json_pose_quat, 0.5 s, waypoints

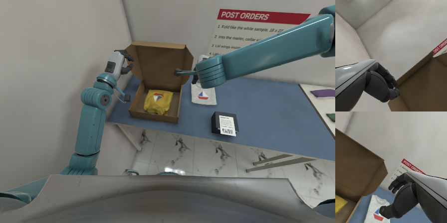R 530 -120 296, 37 4 -93, 88 -34 34, 50, tips 15 14 124, 21 79 125, 4 79 125. L 571 168 338, 86 -26 -44, -43 11 -90, 7, tips 15 -29 124, 21 -51 125, 4 -51 125. Base. Camera 118 1 620, 56 1 -83, 1 -100 0
{"right": {"position": [0.530, -0.120, 0.296], "rotation": [0.094, 0.800, 0.568, 0.166], "gripper": 0.050, "thumb": [0.015, 0.014, 0.124], "index": [0.021, 0.079, 0.125], "middle": [0.004, 0.079, 0.125]}, "left": {"position": [0.571, 0.168, 0.338], "rotation": [0.310, -0.514, 0.676, -0.427], "gripper": 0.007, "thumb": [0.015, -0.029, 0.124], "index": [0.021, -0.051, 0.125], "middle": [0.004, -0.051, 0.125]}, "base": [0.000, 0.000, 0.000]}

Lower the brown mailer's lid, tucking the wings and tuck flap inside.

{"right": {"position": [0.576, -0.135, 0.299], "rotation": [0.146, 0.756, 0.604, 0.206], "gripper": 0.034, "thumb": [0.015, 0.022, 0.124], "index": [0.021, 0.070, 0.125], "middle": [0.004, 0.069, 0.125]}, "left": {"position": [0.619, 0.219, 0.323], "rotation": [0.282, -0.559, 0.679, -0.382], "gripper": 0.000, "thumb": [0.015, -0.040, 0.124]}}
